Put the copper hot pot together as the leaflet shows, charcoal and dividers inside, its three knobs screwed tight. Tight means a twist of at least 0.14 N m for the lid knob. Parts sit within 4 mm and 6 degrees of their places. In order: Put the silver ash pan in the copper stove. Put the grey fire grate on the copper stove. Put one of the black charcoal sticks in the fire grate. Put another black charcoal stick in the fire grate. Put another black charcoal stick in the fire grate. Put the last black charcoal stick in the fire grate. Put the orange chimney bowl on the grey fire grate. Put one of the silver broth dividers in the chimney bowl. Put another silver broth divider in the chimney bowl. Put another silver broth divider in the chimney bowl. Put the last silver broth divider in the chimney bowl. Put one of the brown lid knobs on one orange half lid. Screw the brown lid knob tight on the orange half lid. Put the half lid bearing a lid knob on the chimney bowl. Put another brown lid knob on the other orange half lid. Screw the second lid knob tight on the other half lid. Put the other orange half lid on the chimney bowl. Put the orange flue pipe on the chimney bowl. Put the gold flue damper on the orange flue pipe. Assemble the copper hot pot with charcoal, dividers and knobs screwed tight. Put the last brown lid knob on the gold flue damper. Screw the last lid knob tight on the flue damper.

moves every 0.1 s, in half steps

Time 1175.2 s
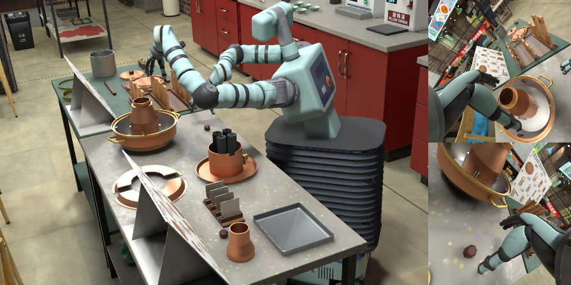C526 R471713767500600501405499532081t513489603i518589604m504590605e513672833 L433658731500600501565501424081t513511603i518411604m503410606e481656665

hold
hold
hold
hold
hold
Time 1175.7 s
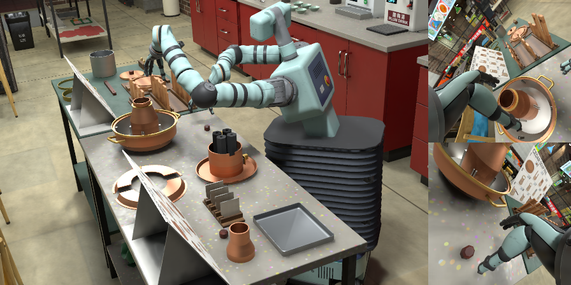C526 R471714768500600500405500532081t513489603i518589604m504590605e513672833 L432659732500600501565500424081t513511603i518411604m503410606e481656665

hold
hold
hold
hold
hold
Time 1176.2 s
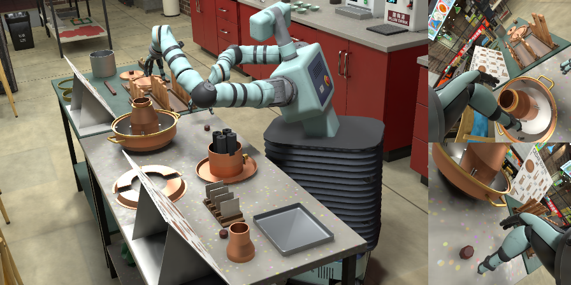C526 R470714768500600500405500532081t513489603i518589604m504590605e513672833 L431659733501600501564500424081t513511603i518411604m503410606e481656665

hold
hold
B506494500
B517485500
B525477500
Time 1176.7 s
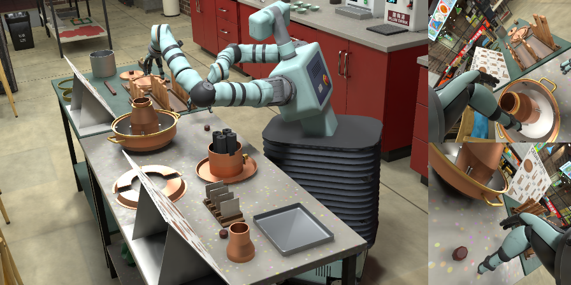C526 R469713771500600501405499532081t513489603i518589604m504590605e511672838 L430658736500600501565501424081t513511603i518411604m503410606e478656670

B527475500
B521480500
B510490500
hold
hold
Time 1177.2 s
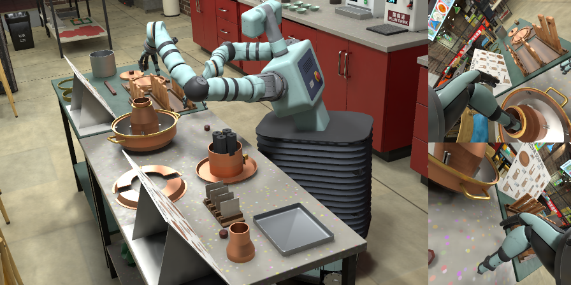C526 R464714783500600500405500532081t513489603i518589604m504590605e506672848 L425658748500600501565500424081t513511603i518411604m503410606e474655680

hold
hold
hold
hold
hold
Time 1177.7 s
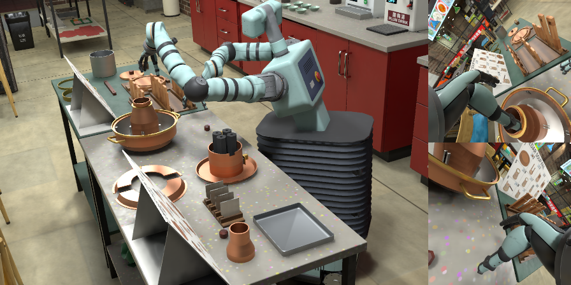C526 R463714784500600500405500532081t513489603i518589604m504590605e506672848 L424659748501600500564500424081t513511603i518411604m503410606e474656680

hold
hold
hold
hold
hold
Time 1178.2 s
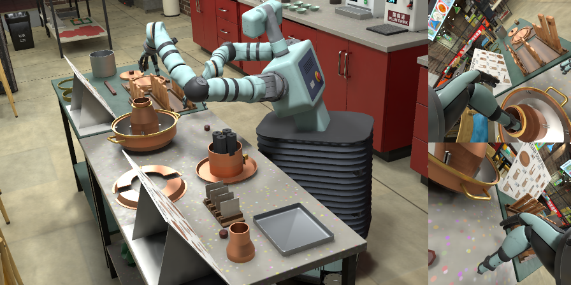C526 R464714783500600500405500532081t513489603i518589604m504590605e506672848 L425659748501600500564500424081t513511603i518411604m503410606e474656680

hold
hold
hold
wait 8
B499501500
B492508500
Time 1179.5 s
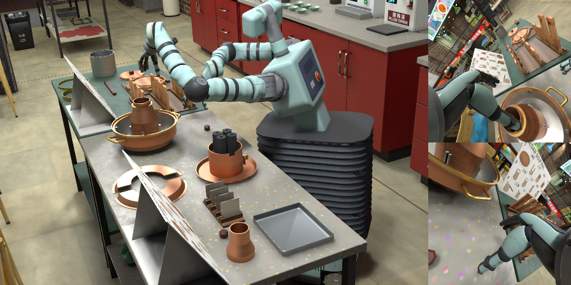C526 R464714783500600500405500532081t513489603i518589604m504590605e506672848 L425659748501600500564500424081t513511603i518411604m503410606e474656680

B482518500
B476524499
B476524499
B483517500
hold
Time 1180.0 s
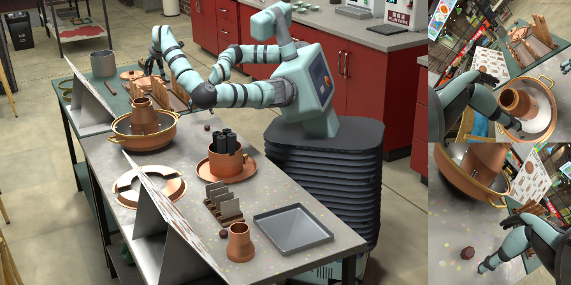C526 R470713767500600501405499532081t513489603i518589604m504590605e512672834 L431658732500600501564501424081t513511603i518411604m503410606e480656666

hold
hold
hold
hold
hold
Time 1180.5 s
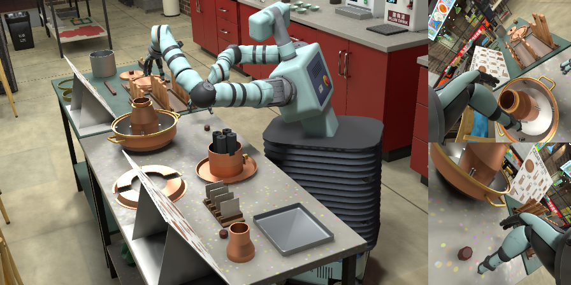C526 R470714769500600500405500532081t513489603i518589604m504590605e512672834 L431659733500600501564500424081t513511603i518411604m503410606e480656666

hold
hold
hold
hold
hold
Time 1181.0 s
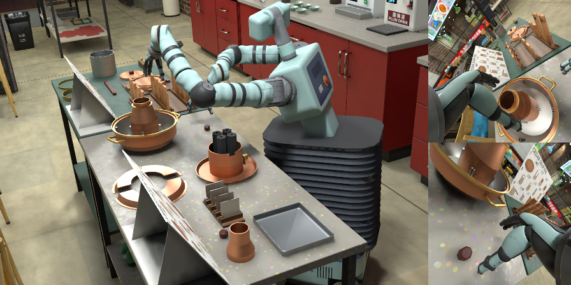C526 R469714769500600500405500532081t513489603i518589604m504590605e512672834 L430659734501600501564500423081t513511603i518411604m503410606e480656666

hold
hold
B505496500
B515487500
B524479500
